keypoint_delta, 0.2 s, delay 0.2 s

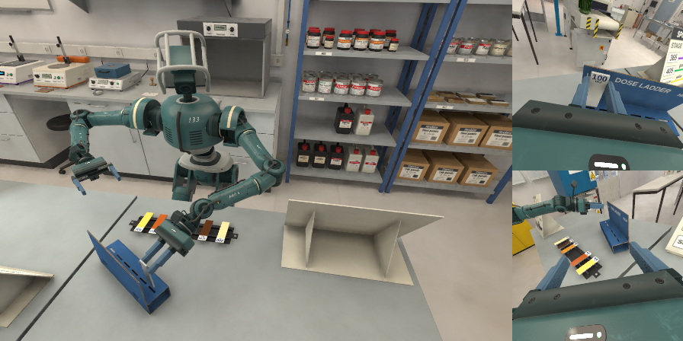R -561 583 743, 69 22 -69, -70 0 -71, 110. L -281 606 420, -58 28 -76, -79 -1 61, 29. Base. Camera 751, 1 57 82, 100 -2 0

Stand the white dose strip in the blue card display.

R500500500 L497505496508500494492500506 B500500500
